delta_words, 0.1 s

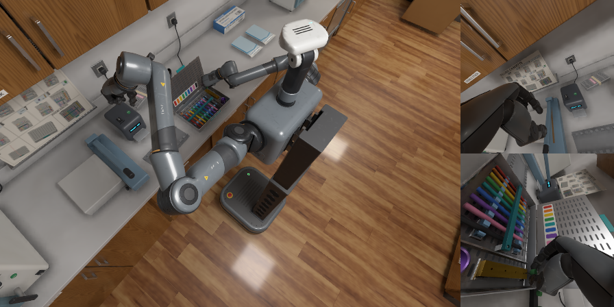R -97 1070 978, -23 88 42, -93 -7 -37, 0, tips 17 34 123, 25 58 125, 6 44 70, -13 41 62. L -329 637 505, 0 100 1, 96 0 -27, 11, tips 17 -27 123, 25 -65 125, 6 -44 75, -13 -40 67. Base. Camera 1121, 4 90 44, 100 -4 0

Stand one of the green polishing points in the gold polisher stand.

R left 2 down 2 away 1 cw 1 tipleft 2 open 1t501503499i500498500m500500500r500500500 L right 0 close 1t500500500i500500500m500500500r500500500 B500500500
